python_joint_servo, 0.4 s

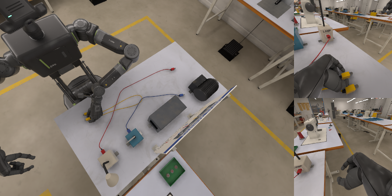R joints 57 81 -31 114 70 -59 78, 538 -363 193, 33 52 -79, 85 -53 1, 12, tips 15 28 125, 15 66 126, 7 44 74, -10 40 66, -22 39 60. L joints 92 31 -103 114 38 -38 106, 456 -71 19, -18 -59 -79, -96 26 3, 12, tips 15 -28 124, 15 -66 126, 7 -44 74, -10 -40 66, -21 -39 60. Torso joints 172. Base. Camera 806 38 928, -23 30 -93, 64 76 9
right.servo_j([0.989, 1.419, -0.549, 1.998, 1.216, -1.034, 1.366])
right.gripper.move(0.012)
right.move_thumb(0.015, 0.028, 0.125)
right.move_index(0.015, 0.066, 0.126)
right.move_middle(0.007, 0.044, 0.074)
right.move_ring(-0.010, 0.040, 0.066)
right.move_little(-0.022, 0.039, 0.060)
left.servo_j([1.613, 0.542, -1.798, 1.990, 0.666, -0.664, 1.849])
left.gripper.move(0.012)
left.move_thumb(0.015, -0.028, 0.124)
left.move_index(0.015, -0.066, 0.126)
left.move_middle(0.007, -0.044, 0.074)
left.move_ring(-0.010, -0.040, 0.066)
left.move_little(-0.021, -0.039, 0.060)
torso.move(0.172)
base.move(0.000, 0.000, 0.000)

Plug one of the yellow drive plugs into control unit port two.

right.move_little(-0.021, 0.039, 0.060)
left.gripper.move(0.004)
left.move_thumb(0.015, -0.033, 0.124)
left.move_index(0.015, -0.059, 0.126)
left.move_little(-0.022, -0.039, 0.059)
